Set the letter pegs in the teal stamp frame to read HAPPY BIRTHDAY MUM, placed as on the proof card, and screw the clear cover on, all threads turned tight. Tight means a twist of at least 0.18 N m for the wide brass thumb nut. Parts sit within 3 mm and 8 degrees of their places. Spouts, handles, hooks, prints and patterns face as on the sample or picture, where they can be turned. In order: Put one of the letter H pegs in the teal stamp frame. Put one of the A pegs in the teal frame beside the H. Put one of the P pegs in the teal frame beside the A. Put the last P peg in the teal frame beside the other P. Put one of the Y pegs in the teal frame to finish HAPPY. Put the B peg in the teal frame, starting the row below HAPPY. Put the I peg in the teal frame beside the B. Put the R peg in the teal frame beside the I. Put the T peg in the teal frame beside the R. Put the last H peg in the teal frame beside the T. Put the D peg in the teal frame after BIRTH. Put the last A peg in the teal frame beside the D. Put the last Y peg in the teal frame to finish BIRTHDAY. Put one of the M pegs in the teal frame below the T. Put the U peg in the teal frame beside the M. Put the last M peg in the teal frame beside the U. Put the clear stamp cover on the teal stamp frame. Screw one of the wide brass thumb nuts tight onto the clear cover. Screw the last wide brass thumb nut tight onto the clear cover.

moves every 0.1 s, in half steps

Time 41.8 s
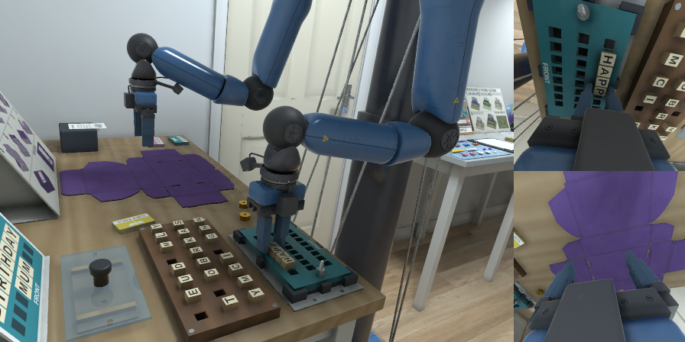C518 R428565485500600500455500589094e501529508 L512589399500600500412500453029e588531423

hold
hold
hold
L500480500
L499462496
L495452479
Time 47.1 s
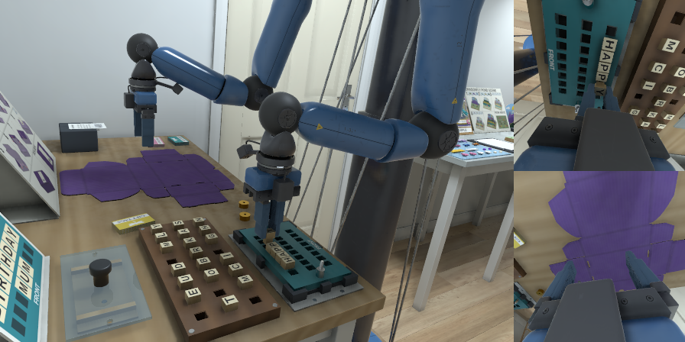C518 R428565485500600500455500589094e501529508 L510584403500600500412500453019e587531422

hold
L500500500
L500510500
L500518500
L500522500
L500522500500500500510
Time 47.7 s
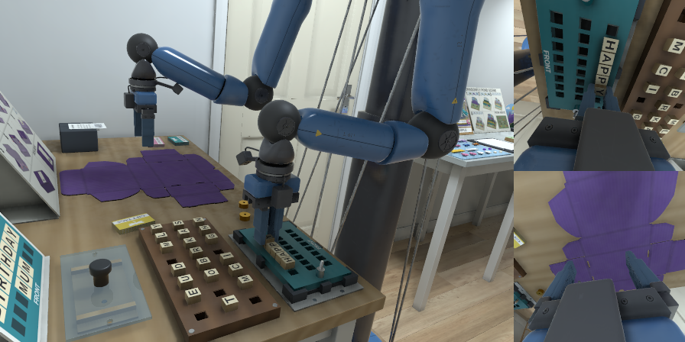C518 R428565485500600500455500589094e501529508 L510588403500600500412500453019e587531422

L500514500
hold
hold
hold
hold
L500476500
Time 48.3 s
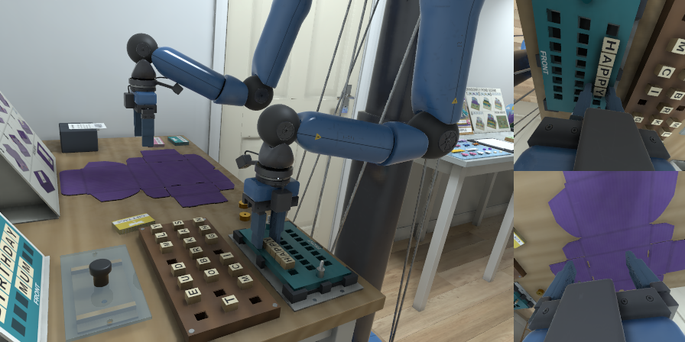C518 R428565485500600500455500589094e501529508 L510588403500600500412500453029e587531422

L495454497
L471450480
L446460463
L425478450
L412492443
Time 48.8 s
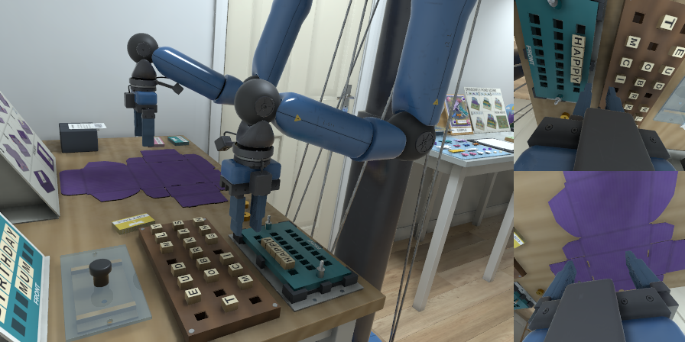C518 R428565485500600500455500589094e501529508 L497578395500600500412500453029e574533419

L412498443
L422500449
L446510463
L473520480
L490526492
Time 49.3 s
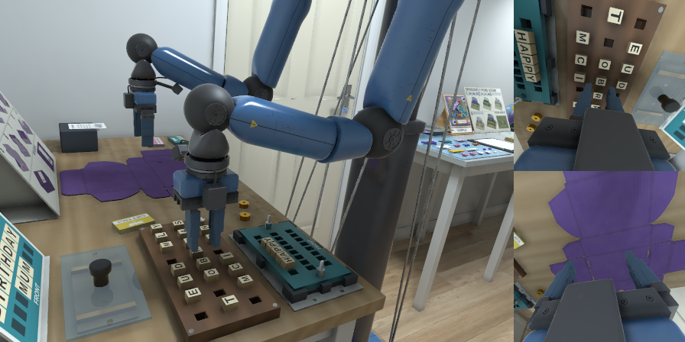C518 R428565485500600500455500589094e501529508 L481581384501600500412501453029e556531412

L498528499
L500518500
hold
hold
hold
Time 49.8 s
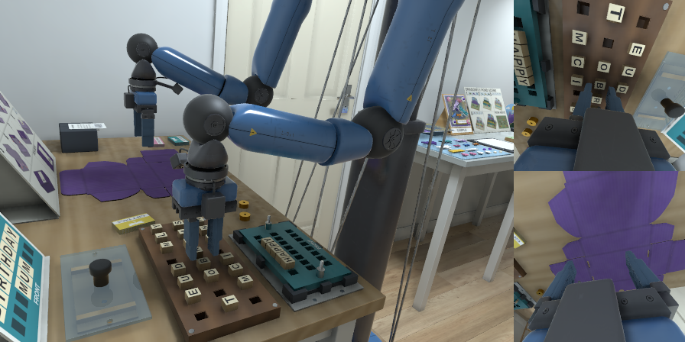C518 R428565485500600500455500589094e501529508 L481585384500600500412500453029e556531412

L502510500
L502520500
L502522501
L500520502
L500512500
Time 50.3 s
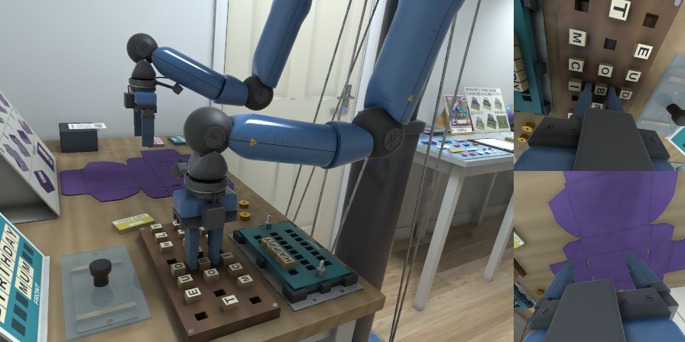C518 R428565485500600500455500589094e501529508 L482590384500600500412500453029e556531412

hold
hold
L500500500500500500471
hold
hold
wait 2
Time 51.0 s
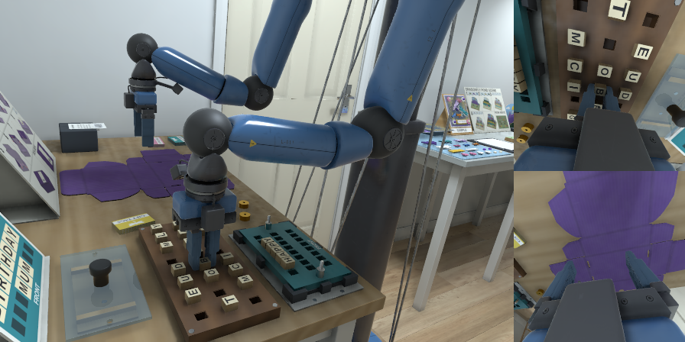C518 R428565485500600500455500589094e501529508 L481590384500600500412500453019e556531412

hold
L502494501
L502476501
L502458501
L515440503
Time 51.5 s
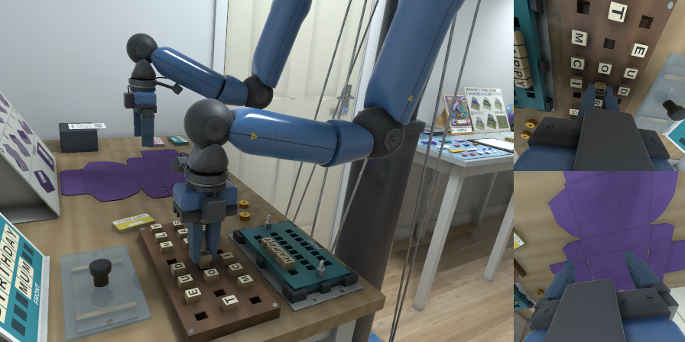C518 R428565485500600500455500589094e501529508 L482585384500600500412500453019e556531412

L533436502
L565458505
L594484507500500500500
L607498508
L607500508
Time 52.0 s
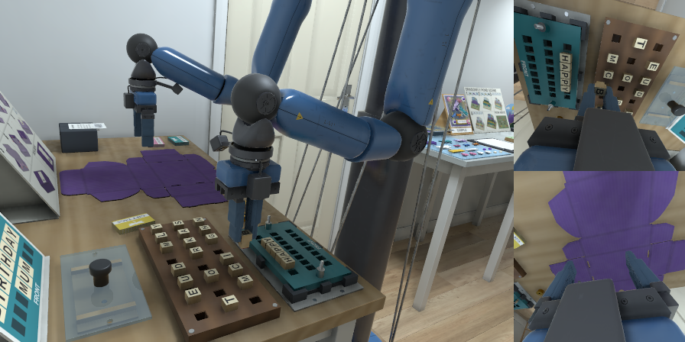C518 R428565485500600500455500589094e501529508 L501576386499600500412499453019e572533418

L605500508
L601500509
L586504506
L569508504
L544518504
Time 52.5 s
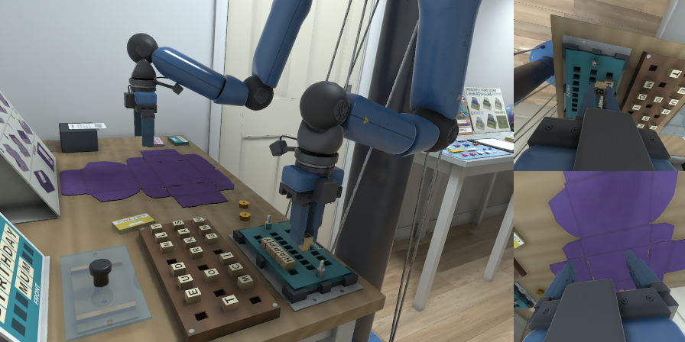C518 R428565485500600500455500589094e501529508 L526576388499600500412500453019e592530431

L521528503
L508532500
L501530498
L500518500
hold
